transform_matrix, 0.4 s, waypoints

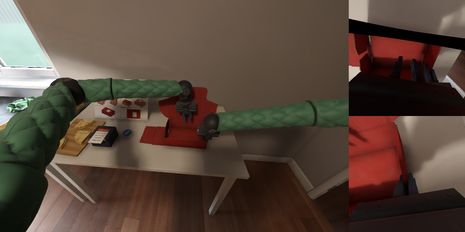R 701 -136 53, 43 -3 -90, -1 -100 3, 9. L 762 -21 129, -1 -15 -99, -8 -98 15, 24. Base. Head 5 38. Camera 149 6 640, 78 7 -62, 9 -100 0
right matrix: 0.905 -0.012 0.425 0.701 0.001 -1.000 -0.031 -0.136 0.426 0.029 -0.904 0.053; gripper: 0.009
left matrix: 0.997 -0.081 -0.009 0.762 -0.081 -0.985 -0.154 -0.021 0.004 0.154 -0.988 0.129; gripper: 0.024
base: 0.000 0.000 0.000
head: 0.088 0.662

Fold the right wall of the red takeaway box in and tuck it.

right matrix: 0.908 -0.015 0.419 0.702 0.009 -0.999 -0.054 -0.138 0.419 0.052 -0.906 0.048; gripper: 0.006
left matrix: 1.000 -0.021 -0.006 0.770 -0.022 -0.969 -0.245 -0.116 0.000 0.245 -0.969 0.116; gripper: 0.000
base: 0.000 0.000 -0.001
